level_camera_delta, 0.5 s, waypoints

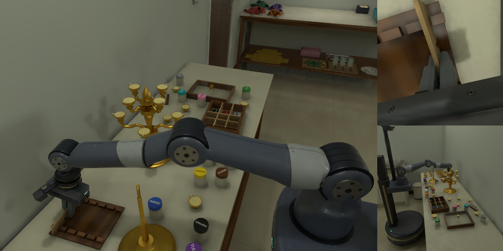R -369 704 554, -19 98 -5, -94 -17 29, 4. Base. Camera 729, 0 57 82, 100 0 0

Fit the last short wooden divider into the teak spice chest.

R546409505501507499496 B500500500
